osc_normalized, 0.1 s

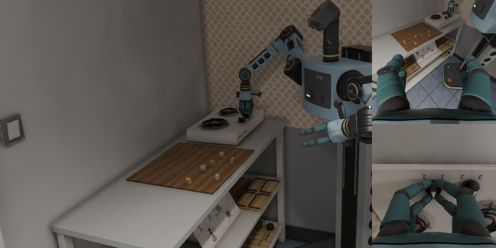R 187 -577 96, 0 0 -100, 68 73 0, 7, tips 19 -12 130, 19 11 131, -19 10 131, -19 -13 130. L 360 421 304, 5 -90 -43, -100 -5 -2, 112, tips 19 66 131, 19 -66 131, -19 -66 131, -19 66 131. Base. Camera 1090 1534 775, -24 -92 -30, -96 28 -9

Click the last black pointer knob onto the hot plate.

[-0.006, 0.006, -0.021, 0.000, 0.000, 0.000, 1.00, 0.000, 0.000, 0.000, 0.000, 0.000, 0.000, 0.000, 0.000, 0.000, 0.000, 0.000, 0.000, -0.002, 0.004, -0.001, 0.000, 0.000, 0.000, -1.00, 0.000, 0.000, 0.000, 0.000, 0.000, 0.000, 0.000, 0.000, 0.000, 0.000, 0.000, 0.000, 0.000, 0.000, 0.000]
